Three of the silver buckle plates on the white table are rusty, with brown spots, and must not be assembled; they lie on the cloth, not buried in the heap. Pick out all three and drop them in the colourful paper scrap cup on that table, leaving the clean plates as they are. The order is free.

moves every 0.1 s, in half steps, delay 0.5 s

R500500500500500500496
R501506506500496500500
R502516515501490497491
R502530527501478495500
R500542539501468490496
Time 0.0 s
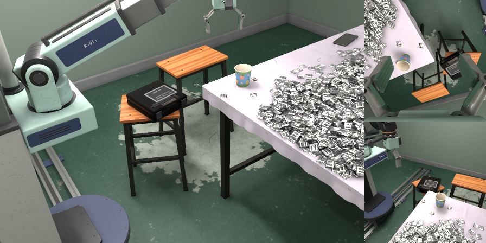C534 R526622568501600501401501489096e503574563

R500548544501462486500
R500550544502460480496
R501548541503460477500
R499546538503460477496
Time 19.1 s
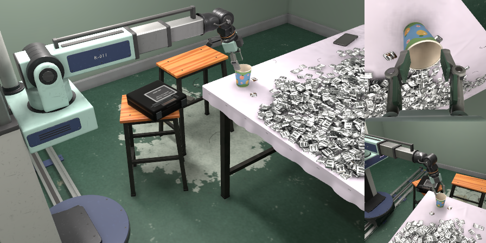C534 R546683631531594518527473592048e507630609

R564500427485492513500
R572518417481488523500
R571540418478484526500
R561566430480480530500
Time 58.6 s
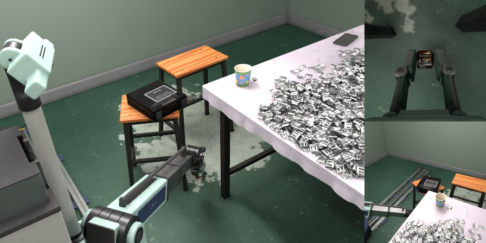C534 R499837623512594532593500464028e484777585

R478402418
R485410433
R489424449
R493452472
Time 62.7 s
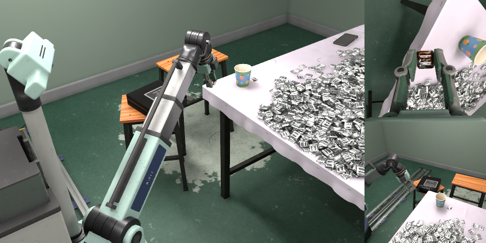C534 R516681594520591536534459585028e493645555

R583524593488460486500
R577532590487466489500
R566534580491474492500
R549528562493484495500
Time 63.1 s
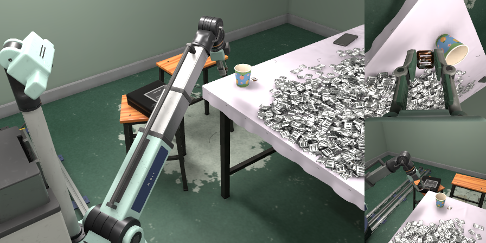C534 R529676606521592534508464593028e504637568

R534522543
R517512522
R508506509
hold
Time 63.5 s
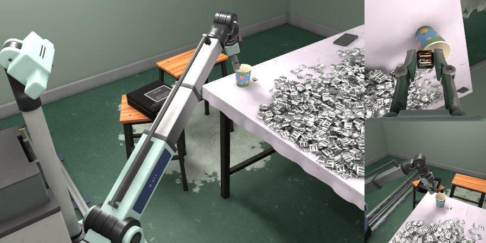C534 R543680622520593531484472595028e518638584

hold
hold
R500500500500500500513
hold
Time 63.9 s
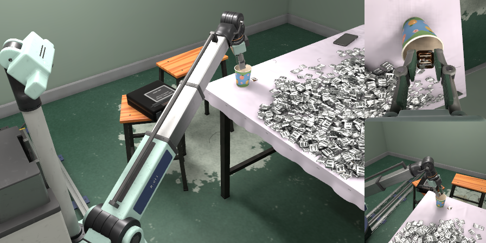C534 R549683629520593529479475594028e525641594

hold
hold
hold
hold
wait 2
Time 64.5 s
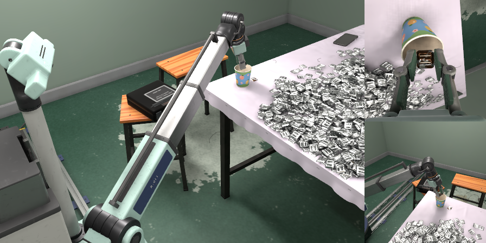C534 R549683629520593530479475594034e525641594

hold
hold
R511490507
R526478517498500501500
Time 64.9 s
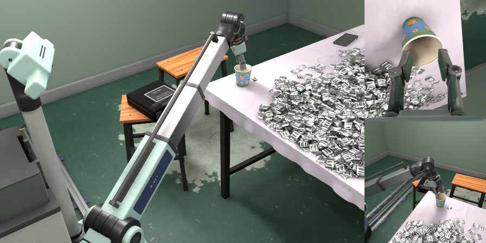C534 R549683630520593530479475594041e525641594

R548470532490494503500
R564472544482488508506
R570492550475482512500
R566514547473480513500
R551542537471478514500
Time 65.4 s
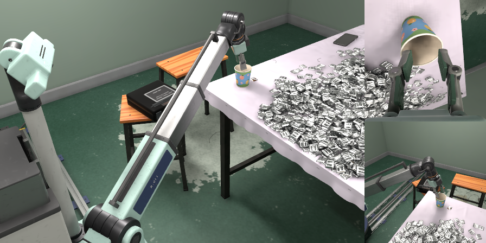C534 R550682630520593530479475594041e526641594

R536562527471478514500
R521582516474476515500
R508590507476476514500
R500588500484480509500
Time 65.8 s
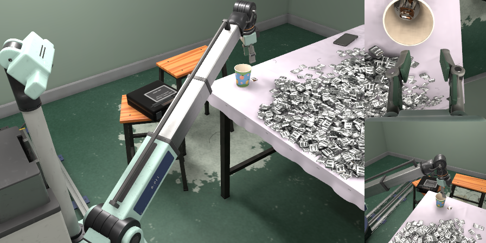C534 R560679637513597520473484595047e538635605

R494578497491488505500
R494558497498494501500
R496540498
R497522499
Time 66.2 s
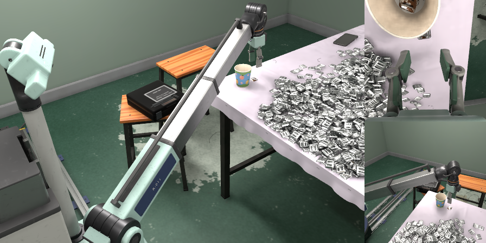C534 R566690642503600505461496592047e550641619

R499510498
hold
R500500500
hold
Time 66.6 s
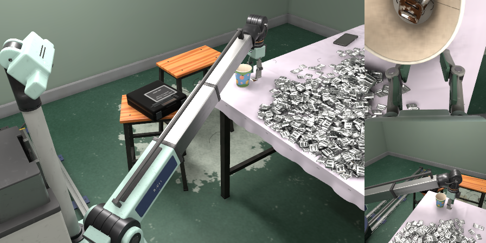C534 R566703642500600500454500589047e552653622

hold
R500506500
R501512502
R501514502
R501510502500498500500
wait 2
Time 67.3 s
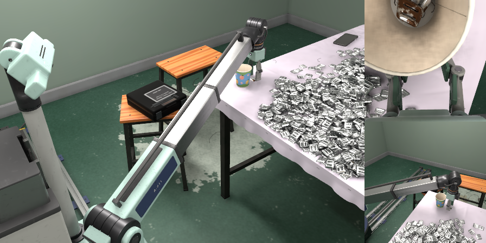C534 R565705641500600500454500589047e552656622

hold
R500500500500500500484
hold
hold
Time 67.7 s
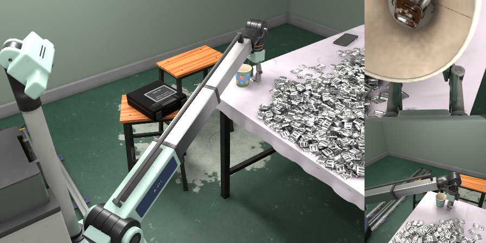C534 R566707642500600500454500589047e552658622

hold
R498500501
R495500507
R490500515
R485500530500498500500
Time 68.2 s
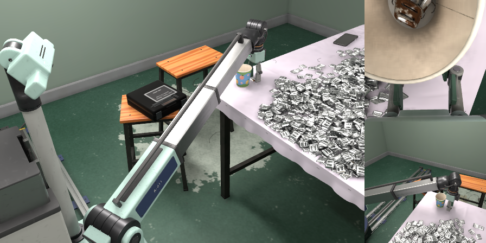C534 R566707642500600500453500588035e552658622

R476500543500496500500
R471500554500494500500
R467500556500492500500
R469502555500492500500
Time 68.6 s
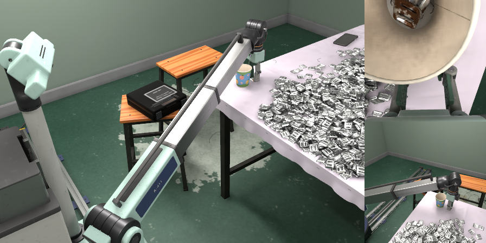C534 R565707642500600500453500588031e552658623

R468502553500492500500
R471502549
R474502540500496500500
R483500531
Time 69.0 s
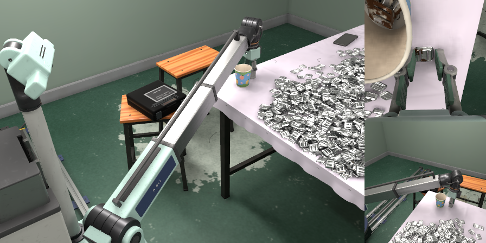C534 R561706650500600500451500587031e549658629

R486500524500498500500
R489500518
R493500511
hold
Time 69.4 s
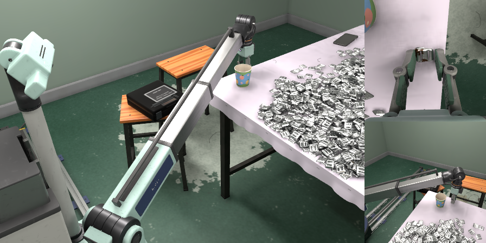C534 R556707659500600500447500585031e544658637

R498500501501498502513
hold
R500500500500500500500
hold
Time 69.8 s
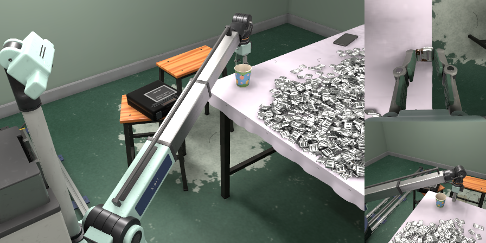C534 R553707663500600500447500585031e541658642

hold
R500494500
R500488500500502500500
R500484500500514500500
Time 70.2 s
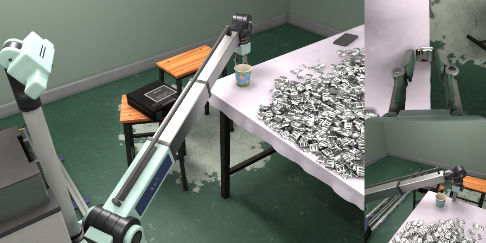C534 R553707663500600500446500584041e541658642

R500484500500530500500
R500490500500564500500
R500494500500596500500
R500498500500618500500
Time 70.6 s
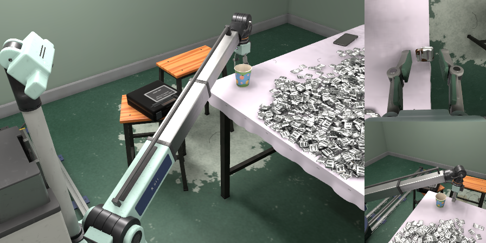C534 R553706663500600500446500584044e541657643

R502500499500628500500
R502500499500630500500
R499500503500628500500
R493500511500604500500
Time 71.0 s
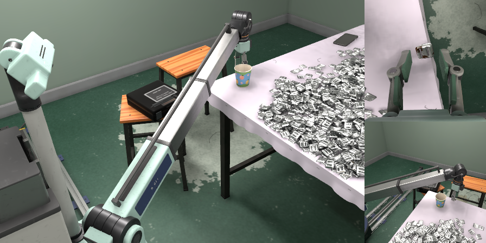C534 R553704663500600500468500595044e541655643

R488500519500576500500
R484504525500556500500
R486506524500546500500
R489506518500532500500
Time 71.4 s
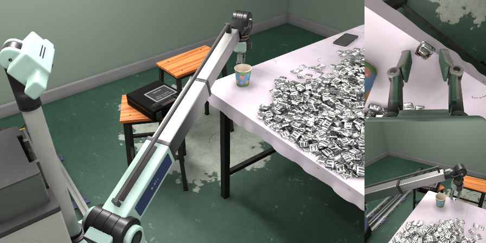C534 R553704663500600500541500591044e541655642

hold
hold
hold
hold
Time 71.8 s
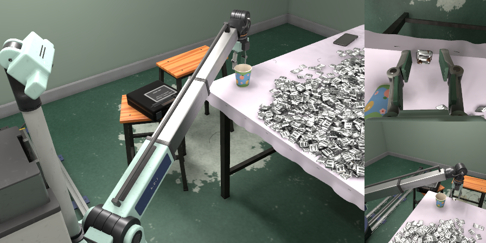C534 R551704666500600500578500562044e540655645

R499502498
R499506498
R498510497
R499512498
R499512498
R500512500
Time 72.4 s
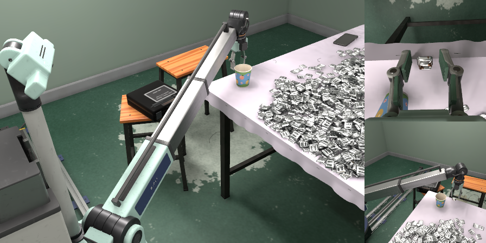C534 R550705668500600500584500554044e539656647

R500512500
R500510500
R500508500
R501504497
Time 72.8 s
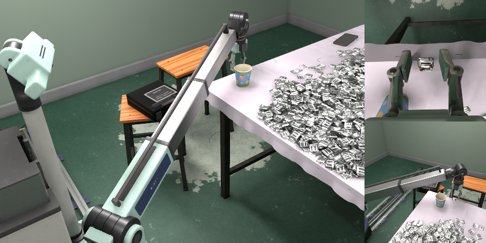C534 R550706667500600500584500554044e539657646

R503502494
R505500493
R505500493
R500500500
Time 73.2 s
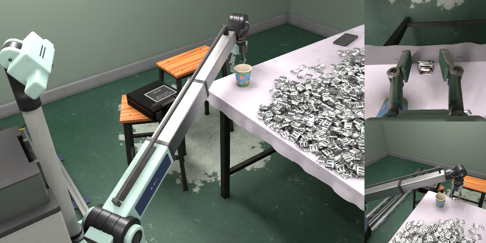C534 R550708667500600500584500554044e539659646

hold
hold
hold
hold
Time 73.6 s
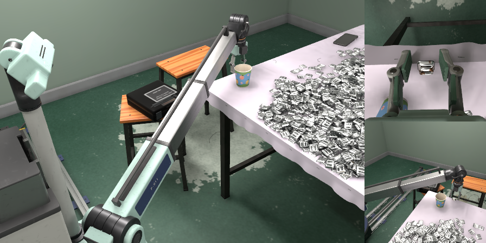C534 R550709667500600500584500554044e539659646

hold
R500500500500500500490
R500500500500500500490
R500500500500500500490
R500500500500500500489
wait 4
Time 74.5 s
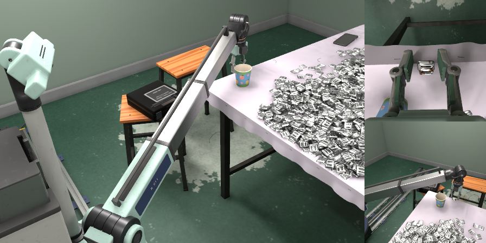C534 R550709667500600500584500554034e539659646

R500500500500500500495
hold
hold
R500490500
R500482500
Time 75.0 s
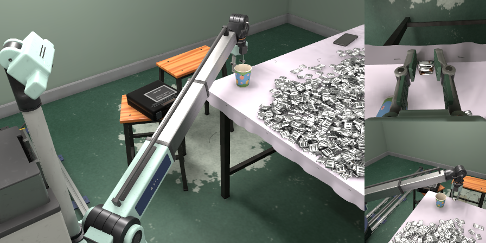C534 R550709667500600500584500554027e539659646

R505478493
R511482482
R516476472500502500500
R518462467503504498500
R516438459510504494500
R512418452517504490500
R503408445524504486500
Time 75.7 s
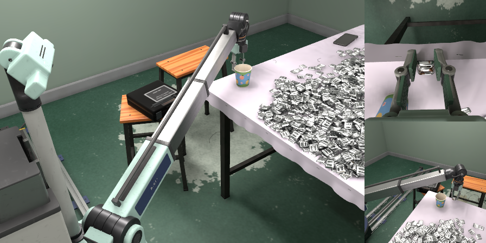C534 R550706667500600500584500554027e539657646

R494410441527504482500
R483422429529504481500
R477442419527504482500
R475472413524504486500
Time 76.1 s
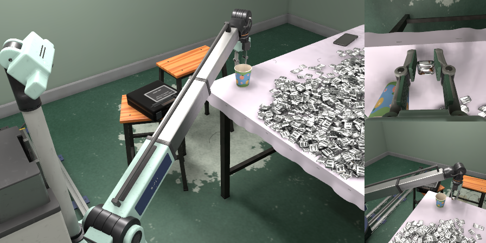C534 R553700661501600502585498552027e541652640

R478494418521504488500
R484510436516504491500
R490510455
R496508477
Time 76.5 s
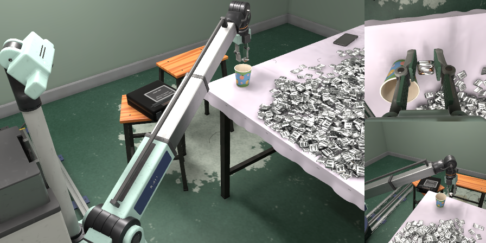C534 R553685651510598517585482549027e535639622

R499504491501500497500
hold
hold
hold
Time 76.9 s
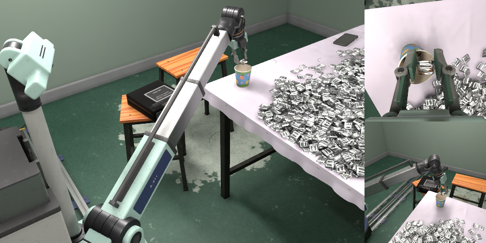C534 R549682637519594530585469544027e526640601

R500500500500500500514
hold
hold
hold
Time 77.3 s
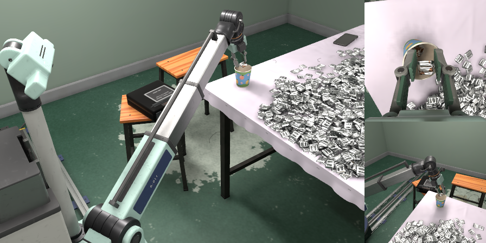C534 R548683634520593531584467543027e525641598

hold
hold
hold
hold
R499482498
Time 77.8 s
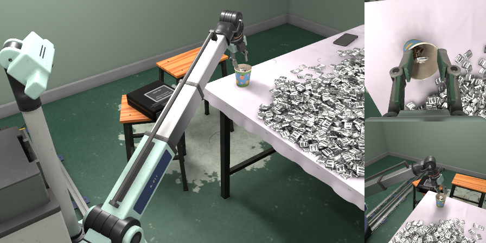C534 R548683634520593531584467543041e525641598

R498462497501500502528
R494430490
R487408482500500500540
R479394468500500500540
R473398460500500500538
R474416459
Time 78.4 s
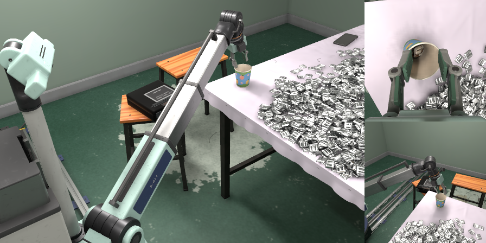C534 R548682634520593531584467543041e525641598

R477438465
R485464478
hold
hold
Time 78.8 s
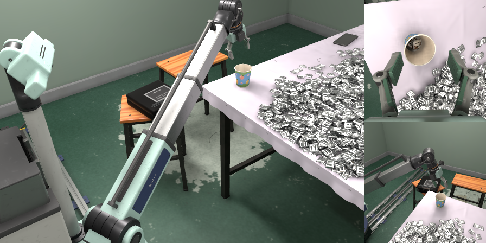C534 R546668631520593531584467543081e523628595

hold
hold
hold
hold
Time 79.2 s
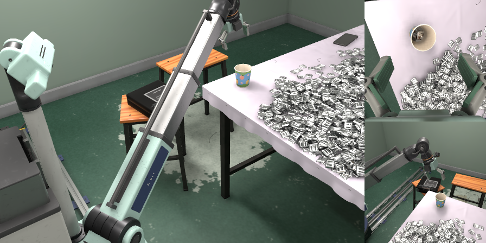C534 R542656625520593532584467543096e520617590

hold
hold
hold
hold
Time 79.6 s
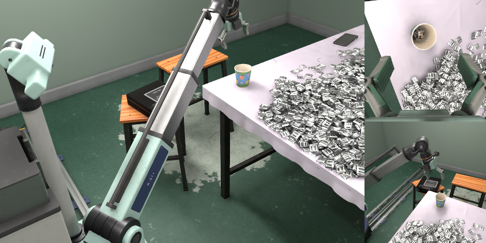C534 R542655625520593531584467543096e520617589

hold
hold
hold
hold
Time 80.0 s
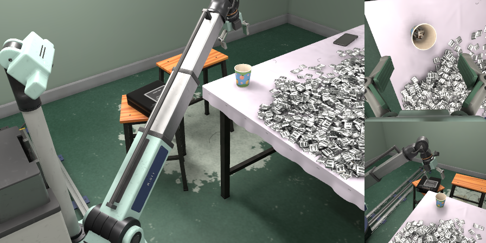C534 R542655625520593531584467543096e520617589

done
